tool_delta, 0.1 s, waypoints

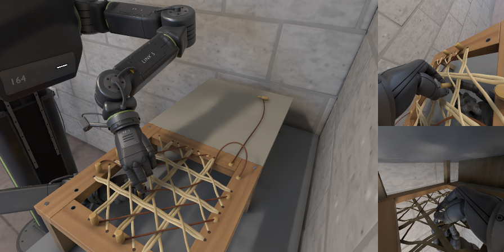R -91 392 312, 51 -63 -59, 86 28 44, 0, tips 13 31 105, 15 45 106, 6 38 53, -8 35 49, -18 33 44. L -86 361 315, 26 96 -13, -33 21 92, 5, tips 13 -26 104, 13 -50 106, 5 -38 53, -9 -35 47, -18 -35 43. Base. Camera 1261, 2 56 83, 100 -3 0

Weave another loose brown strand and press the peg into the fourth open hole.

R500500500500499500500t501509497i500491496m500500500r500501498l500501499 L500500500500500500501t500500500i500500500m500500500r501501501l501501501 B500500500
